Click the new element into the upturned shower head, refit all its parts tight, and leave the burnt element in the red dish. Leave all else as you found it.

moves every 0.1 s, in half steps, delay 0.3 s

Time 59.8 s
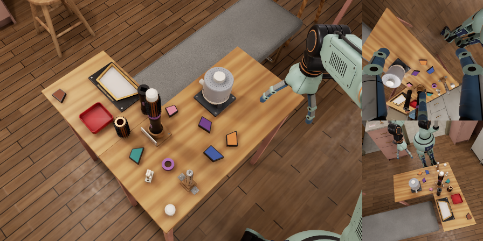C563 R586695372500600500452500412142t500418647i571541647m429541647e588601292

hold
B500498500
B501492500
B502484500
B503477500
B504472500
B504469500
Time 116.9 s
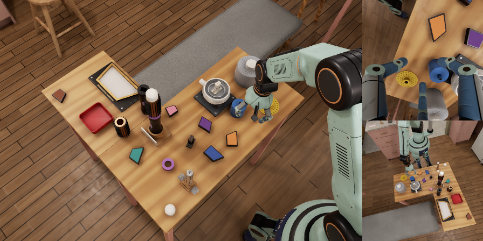C563 R569746389500600500431500572071t500456646i538522646m462522647e583617336

R482528527501482498500
R491552515500488500500
R497554508
R500542500
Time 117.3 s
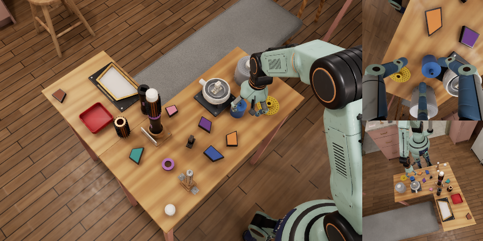C563 R564747396501600500421500561071t500456646i538522646m462522647e580621340

R500528497
R500516500
hold
hold
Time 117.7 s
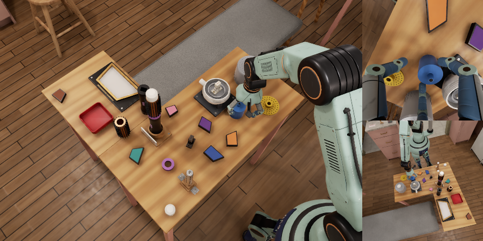C563 R564756397500600500419500559072t500456646i538522646m462522647e578627345

hold
R496500502t500498500i502501500m498501500
R489500507
R486500512
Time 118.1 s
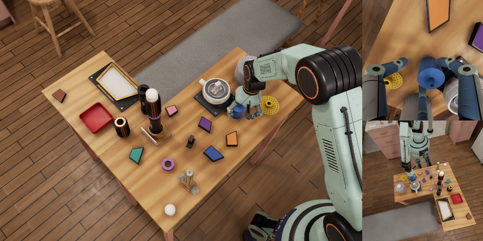C563 R564757397500600500419500559072t500456646i538522646m462522647e578628345

R483500515
R486500512
R489500507
R495500504502500501500
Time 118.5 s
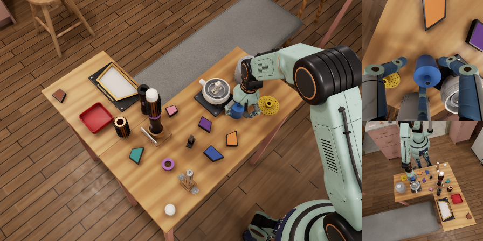C563 R561757399500600500419500559075t500455646i539523646m460523647e577629346

R499500502
hold
hold
Rt500505500i496497500m504498500
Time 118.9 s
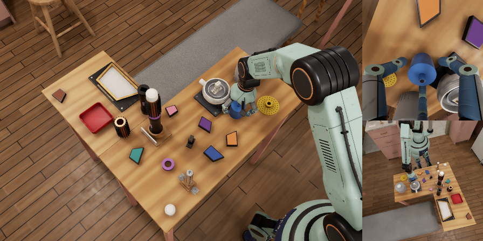C563 R559757400500600501419500559075t500455646i539523646m460523647e577630346

hold
Rt500505500i496498500m504498500
Rt500505500i496498500m504498500
Rt500505500i496498500m504498500
Rt500505500i496498500m504497500
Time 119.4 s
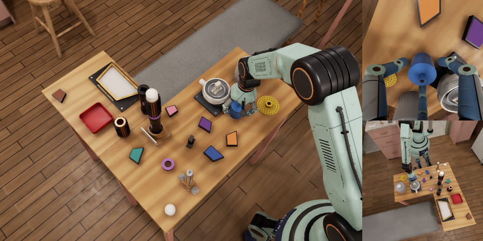C563 R559757400500600501419499559068t500459646i536521647m463521647e577630346

Rt500505500i496498500m504497500
Rt500505500i496498500m504497500
Rt500505500i496498500m505498500
Rt500499500i499499500m501500500
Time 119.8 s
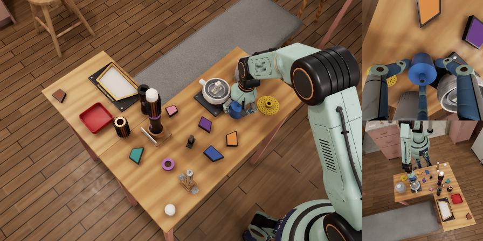C563 R560757400500600501419499559057t500465646i532518647m468518647e577630346

Rt500505498i494496498m507496498
Rt500510497i487492496m513492496
R500498500t500514495i482490493m518489493
R500482500i483491494
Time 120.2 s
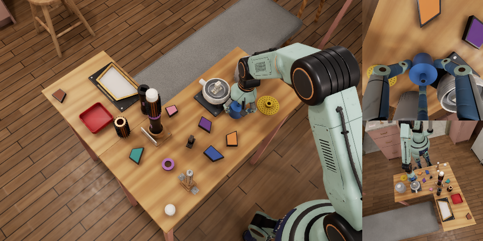C563 R560757400500600501419499559054t500466647i530517647m469518647e577630346

R499462502t500513496
R494430505500496500500
R486406512500492500500
R473396522498486499500
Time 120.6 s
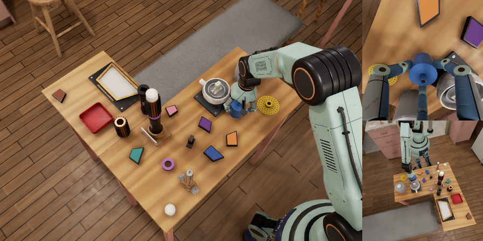C563 R559751400500600500419500559051t500468646i529517646m470517646e577627344

R461398531498480499500
R451406540500474500500
R444418546500470500500
R446444544498472499500
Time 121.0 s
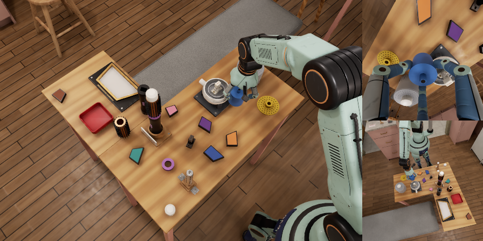C563 R554732404500600500414500551051t500468646i529517646m470517646e578620338

R451476540500476500500
R463516532500484500500
R477548520500492500500
R488568509
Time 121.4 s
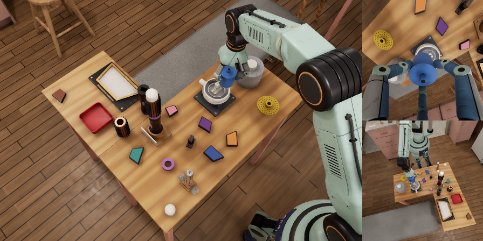C563 R543719414501600500405500532051t500468646i529517646m470517646e575625340

R496574502502498501500
R500558500
R500534500
R501516498
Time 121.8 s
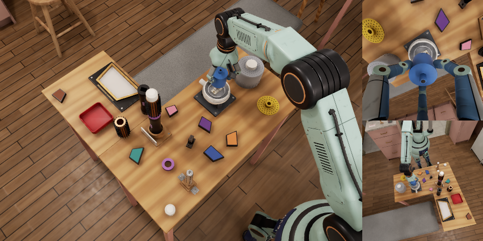C563 R539732416501600500404501528051t500468646i529517646m470517646e571633346

hold
hold
R501502498
R502506497
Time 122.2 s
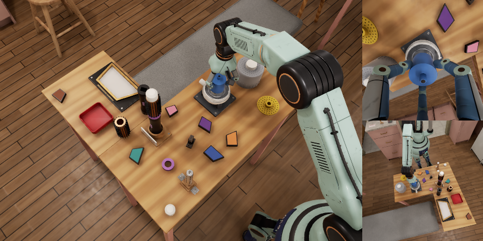C563 R539736416500600500404500528051t500468646i529517646m470517646e571634347

R502510497
R500512500
R499518502
R500520500
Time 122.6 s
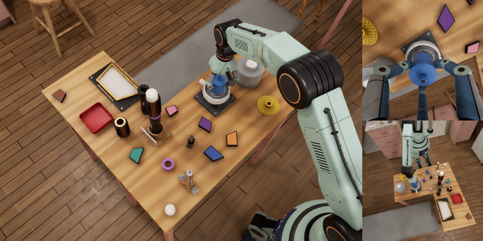C563 R540738416500600500404500528051t500468646i529517646m470517646e571634347

R500518500
R500512500
R500506500
hold
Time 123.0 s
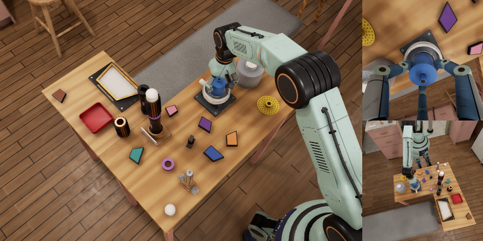C563 R540742416500600500404500528051t500468646i529517646m470517646e570636348

hold
R500500500500498500500t500506499i492495498m509495498
R500500500500496500500t500501500i499500500m501500500
R500500500500496500500t500498500i502501500m498501500
R500498500500496500500t500496500i503502500m497502500
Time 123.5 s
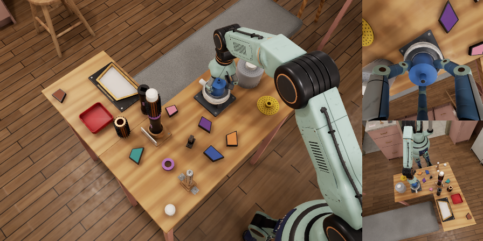C563 R540742416500600501404500527052t500467646i529517646m469517647e570636348

R500490500t500490500i508505500m492505500
R500476500t500490500
R504450498t500494500m496503500
R514432498500498500500t500498500i502501500
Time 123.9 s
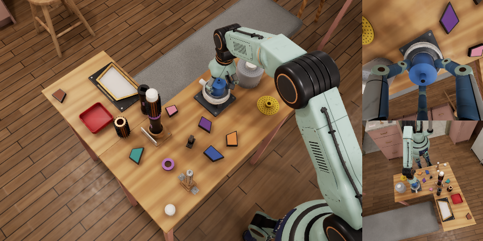C563 R540741416500600501403500525065t500460647i534520647m464520647e571636348

R546448496500492500500
R583480491500484500500
R604508487500474500500
R615526485500466500500
